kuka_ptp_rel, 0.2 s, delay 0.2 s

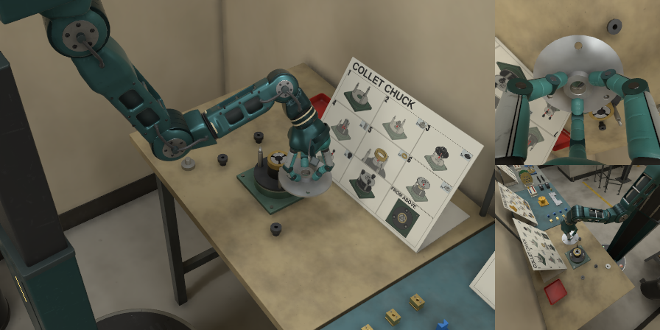R joints 16 18 93 -28 -82 -137, 491 -174 987, 0 1 -100, -45 89 1, 33, tips 0 -24 153, 22 13 152, -23 13 152. Torso joints 836. Base. Camera -266 -998 2101, 41 58 -70, 81 -59 -1

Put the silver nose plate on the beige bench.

PTP_REL {A1 1.60, A2 0.27, A3 -9.43, A4 -0.85, A5 8.88, A6 3.00}
GRIP(18.5)
